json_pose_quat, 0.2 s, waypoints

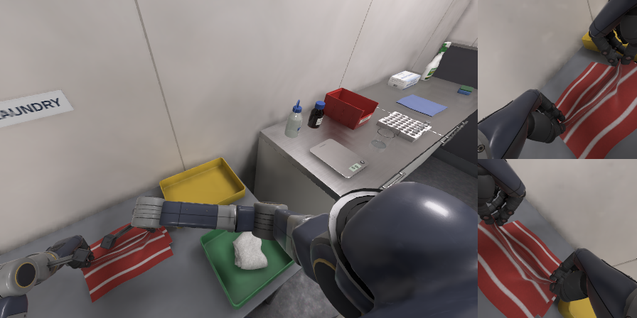R 514 48 88, -3 -1 -100, 97 23 -3, 0, tips 14 36 125, 22 51 126, 4 52 127, -12 47 122, -28 49 110. L 512 234 87, -4 0 -100, -98 20 4, 0, tips 15 -36 125, 22 -51 126, 4 -50 126, -13 -47 122, -28 -49 109. Base. Head -32 44. Camera 103 -42 706, 60 -38 -70, -53 -85 0
{"right": {"position": [0.514, 0.048, 0.088], "rotation": [0.010, -0.622, -0.783, 0.013], "gripper": 0.000, "thumb": [0.014, 0.036, 0.125], "index": [0.022, 0.051, 0.126], "middle": [0.004, 0.052, 0.127], "ring": [-0.012, 0.047, 0.122], "little": [-0.028, 0.049, 0.110]}, "left": {"position": [0.512, 0.234, 0.087], "rotation": [0.014, 0.632, -0.775, -0.012], "gripper": 0.000, "thumb": [0.015, -0.036, 0.125], "index": [0.022, -0.051, 0.126], "middle": [0.004, -0.050, 0.126], "ring": [-0.013, -0.047, 0.122], "little": [-0.028, -0.049, 0.109]}, "base": [0.000, 0.000, 0.000], "head": [-0.563, 0.774]}

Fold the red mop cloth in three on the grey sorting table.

{"right": {"position": [0.554, 0.047, 0.070], "rotation": [0.014, -0.622, -0.783, 0.018], "thumb": [0.016, 0.056, 0.118], "index": [0.020, 0.040, 0.122], "middle": [0.005, 0.045, 0.123], "little": [-0.028, 0.050, 0.110]}, "left": {"position": [0.552, 0.236, 0.070], "rotation": [0.016, 0.636, -0.772, -0.016], "thumb": [0.017, -0.055, 0.118], "index": [0.020, -0.040, 0.122], "middle": [0.004, -0.044, 0.123], "little": [-0.027, -0.049, 0.109]}}
